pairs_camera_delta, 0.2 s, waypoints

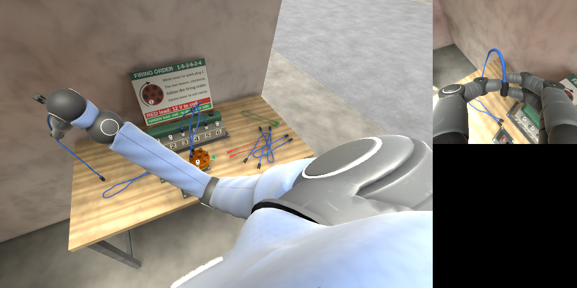R -503 -84 668, -58 3 82, 42 -85 32, 7, tips 0 -17 158, 15 9 161, -15 16 160. Base. Head -38 50. Camera 899, 0 -64 -77

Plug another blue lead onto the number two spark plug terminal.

position x=-14 y=-30 z=-20 rotation rx=+2.4 ry=-12.3 rz=+10.3 grip=-7 thumb thumb_x=+0 thumb_y=+9 thumb_z=-5 index index_x=+0 index_y=-9 index_z=-5 middle middle_x=+0 middle_y=-8 middle_z=-3 | base forward=+0 left=+0 turn_left=+0.0
